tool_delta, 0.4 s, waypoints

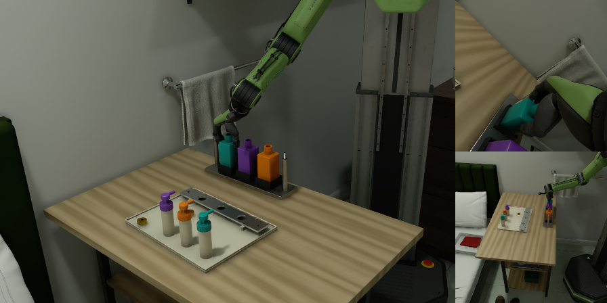R -27 633 1537, 12 98 15, -73 -2 68, 44, tips 15 16 124, 24 75 125, 6 75 125, -10 43 56. Base. Camera 1505, -2 40 92, 100 5 0

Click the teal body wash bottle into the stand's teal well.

R499501497500500500501t500498500i500501500m500501500r500500500 B500500500
